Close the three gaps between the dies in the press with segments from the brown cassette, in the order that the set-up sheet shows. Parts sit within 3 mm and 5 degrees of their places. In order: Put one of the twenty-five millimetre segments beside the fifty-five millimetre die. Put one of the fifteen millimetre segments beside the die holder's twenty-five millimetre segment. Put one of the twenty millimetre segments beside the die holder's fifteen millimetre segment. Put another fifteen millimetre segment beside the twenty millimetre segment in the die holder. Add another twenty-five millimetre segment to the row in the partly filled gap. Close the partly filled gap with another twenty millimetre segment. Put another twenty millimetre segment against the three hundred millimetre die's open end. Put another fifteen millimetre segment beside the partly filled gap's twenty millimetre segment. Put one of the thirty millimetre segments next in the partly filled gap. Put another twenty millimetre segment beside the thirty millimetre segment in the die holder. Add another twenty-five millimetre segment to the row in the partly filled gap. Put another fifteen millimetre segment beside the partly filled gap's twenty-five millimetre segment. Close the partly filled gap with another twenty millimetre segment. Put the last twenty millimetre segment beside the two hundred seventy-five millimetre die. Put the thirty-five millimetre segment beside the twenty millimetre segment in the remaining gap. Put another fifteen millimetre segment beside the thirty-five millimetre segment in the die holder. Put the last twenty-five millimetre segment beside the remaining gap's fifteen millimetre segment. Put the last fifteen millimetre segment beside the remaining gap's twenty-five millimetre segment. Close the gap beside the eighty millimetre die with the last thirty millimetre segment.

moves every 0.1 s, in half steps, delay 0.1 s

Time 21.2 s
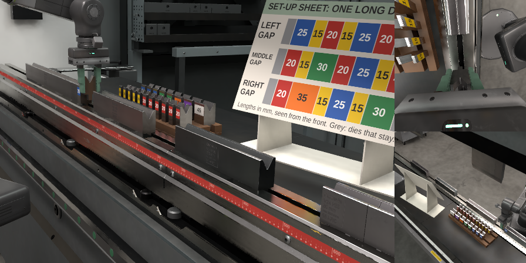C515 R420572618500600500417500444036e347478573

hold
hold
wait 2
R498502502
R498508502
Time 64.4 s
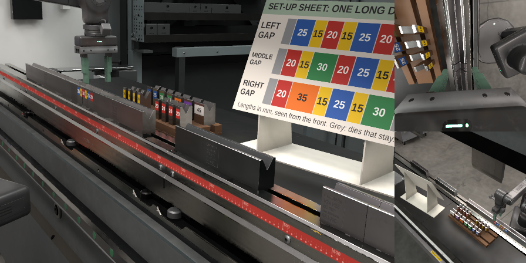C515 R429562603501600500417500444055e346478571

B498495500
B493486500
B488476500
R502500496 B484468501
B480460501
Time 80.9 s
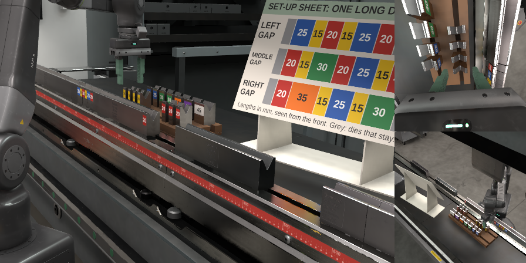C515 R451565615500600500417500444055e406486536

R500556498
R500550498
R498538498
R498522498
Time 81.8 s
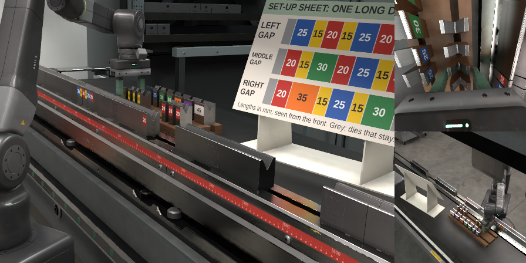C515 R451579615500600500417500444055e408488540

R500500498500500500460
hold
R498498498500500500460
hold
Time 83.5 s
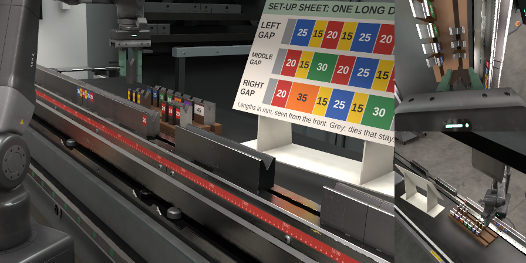C515 R451558615500600499417500444036e406486535

R505498484
R510498465
R518496443
R523498424
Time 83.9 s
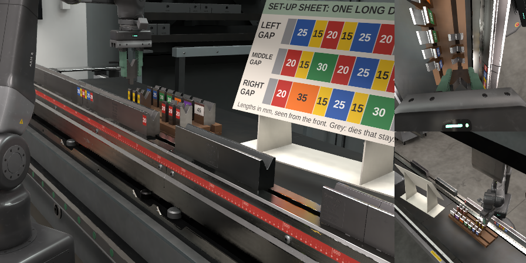C515 R453558609500600500417500444036e406484531

R530498406
R533496395
R533496391500500500500
R533498391
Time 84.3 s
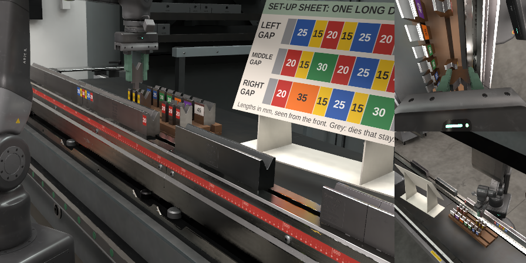C515 R459558590500600500417500444036e404481520

R533498391500500500500
R533498391
R533496391
R533496393
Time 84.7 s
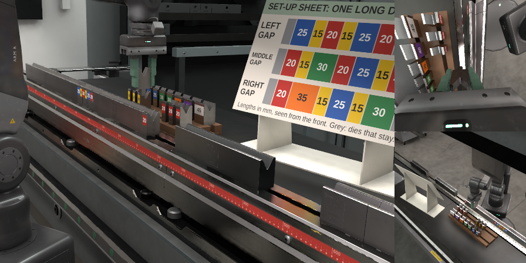C515 R467558564500600501417500444036e399478505

R533498393
R533498393
R531498404
R526498418
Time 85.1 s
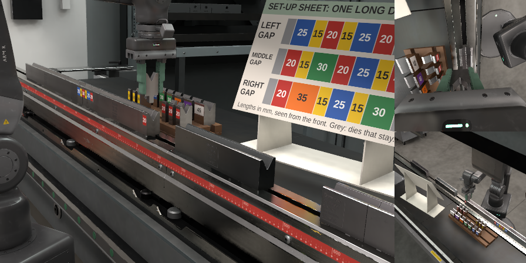C515 R473558544500600501417500444036e395478499

R520504438
R513514457
R508532473
R505546486
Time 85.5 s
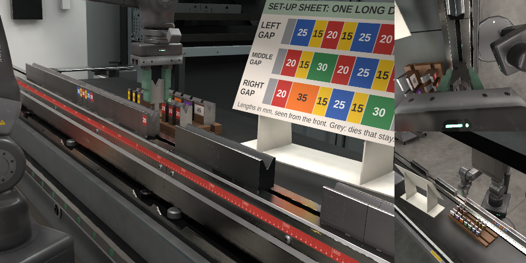C515 R477562531500600500417500444036e394478498

R502552494
R500548500
R498536500
R498524500
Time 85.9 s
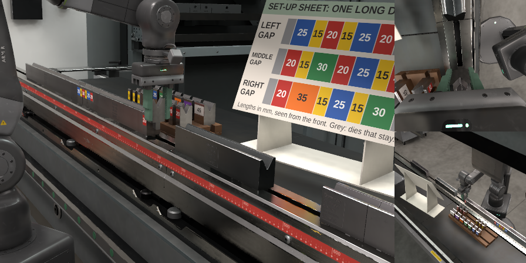C515 R477572531500600500417500444036e398478500

hold
hold
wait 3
R498500502
hold
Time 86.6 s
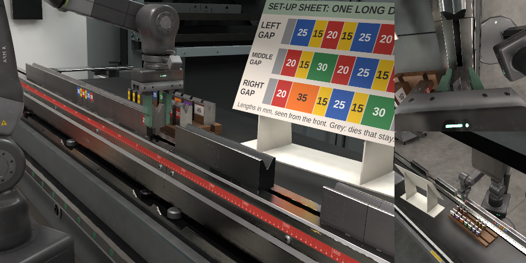C515 R477573531500600500417500444036e398478500

hold
hold
R498500502
R498504502
R496506502
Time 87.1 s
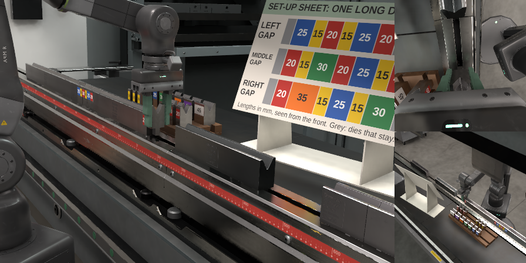C515 R477574531500600500417500444036e398478501

R496508502
R496508504
R496510504
R496510502
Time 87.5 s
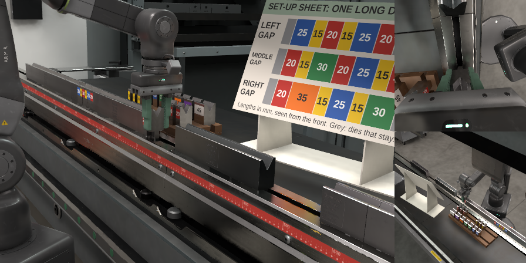C515 R477576532500600500417500444036e399478501

R496508502
R496508504
R498508502
R500508500500500500519
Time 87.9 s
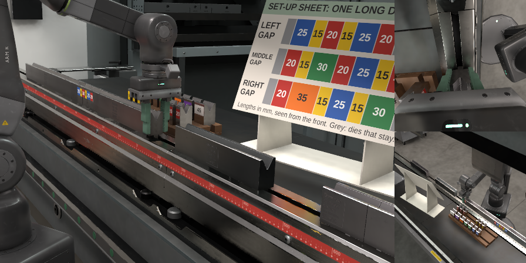C515 R476579532500600500417500444036e400478502

hold
hold
hold
R498500500
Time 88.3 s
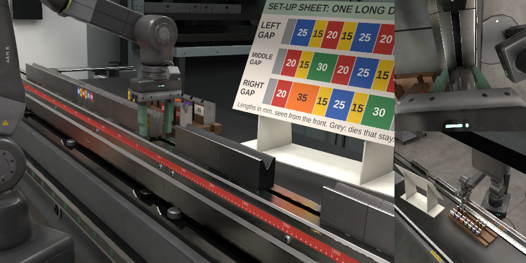C515 R476579532500600500417500444055e400478502

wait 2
R498480500
R498460500
R500442500
R500436502
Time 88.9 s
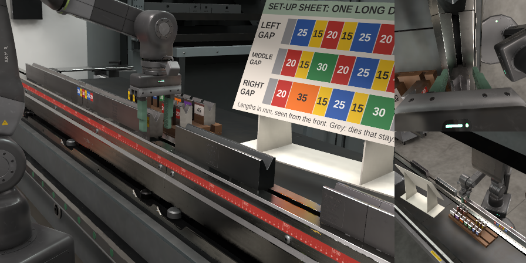C515 R476574532500600500417500444055e397478500

R499442514
R500456532
R502474556
R501488578
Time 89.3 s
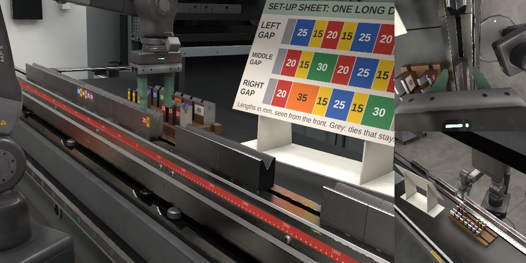C515 R476563537500600500417500444055e397478500

R503496594
R503500604
R501500608
R501500608
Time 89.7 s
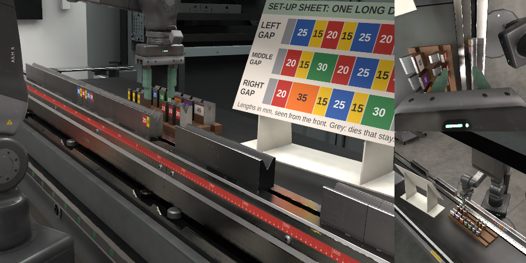C515 R477562555500600500417500444055e403479506

R501500608
R503500608
R503500608
R501500604
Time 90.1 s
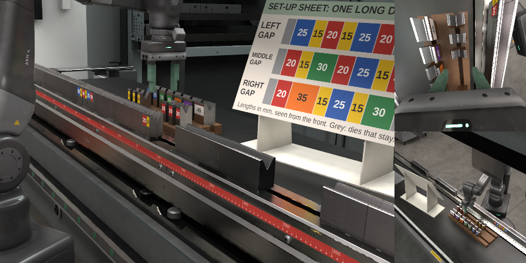C515 R478562581500600499417499444055e412483523

R501500594
R502500580
R502498560
R501498542
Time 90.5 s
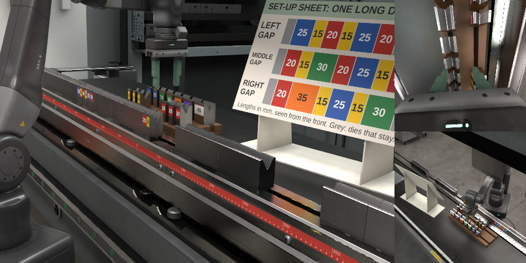C515 R479562599500600499417499444055e416487533

R500498524
R499500514
hold
R498498500
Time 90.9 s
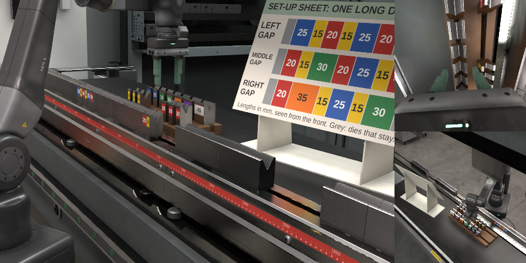C515 R479562606500600500417500444055e418489538

hold
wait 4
R500498496
hold
hold
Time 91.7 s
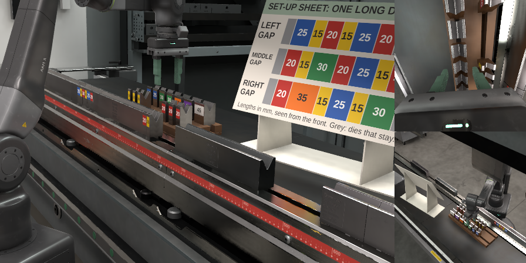C515 R479562606500600500417500444055e418489538

R498500498
hold
R498506498
R498516498
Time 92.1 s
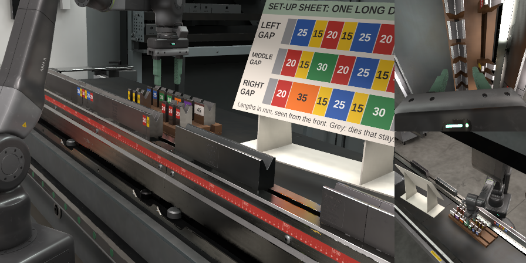C515 R479562606500600500417500444055e418489538

R498534498
R498552498
R498558498
R498552498
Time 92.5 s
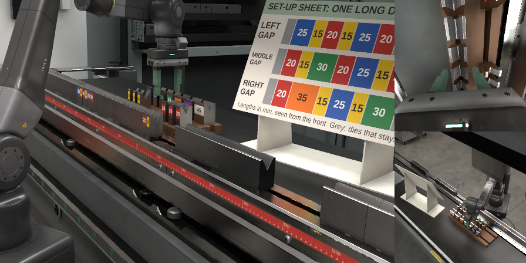C515 R479571606500600500417500444055e419489539

R500536498
R500522500
R498510498
hold
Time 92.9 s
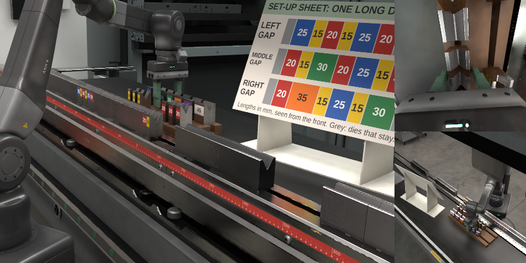C515 R479579606500600500417500444055e420491541

hold
R500498498500500500460
R500500500500500500460
R500500500500500500460
hold
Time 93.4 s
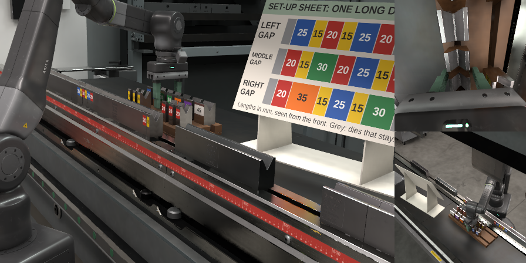C515 R479579606500600500417500444055e420491541

R498498498500500500464
hold
R498496498
R498486498
R498470498
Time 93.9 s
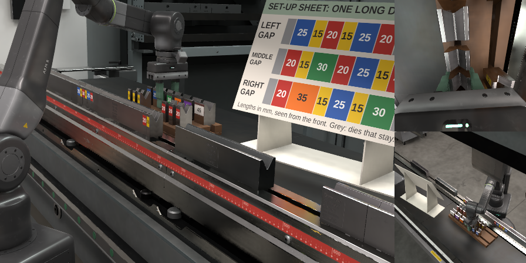C515 R479578606499600500417499444036e420491541

R500450498
R500432498
R500424498
R498428498
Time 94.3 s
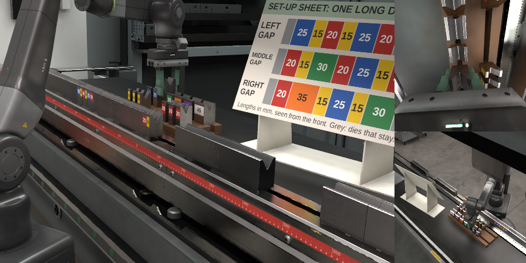C515 R479568606500600500417500444036e419490539

R498446498
R498464498
R500482498
hold
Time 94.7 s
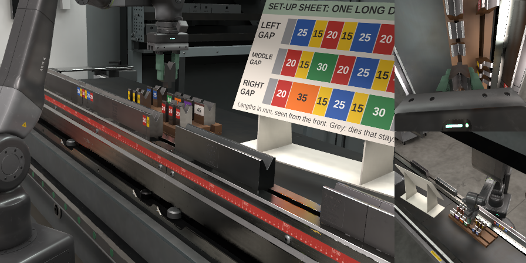C515 R479558606500600500417500444036e418489537

hold
hold
R497496486
R498496468
R500494446
